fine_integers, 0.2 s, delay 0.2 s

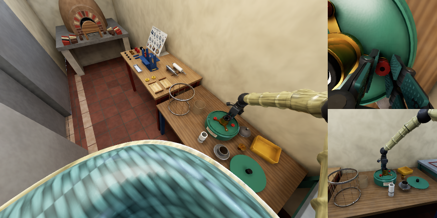R 881 -36 818, 0 0 -100, 97 -25 0, 22. Base. Camera 107 49 1620, 45 40 -80, 66 -75 0
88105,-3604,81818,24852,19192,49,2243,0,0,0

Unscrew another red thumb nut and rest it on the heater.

88042,-3626,81893,14026,28122,52,1454,2,0,0
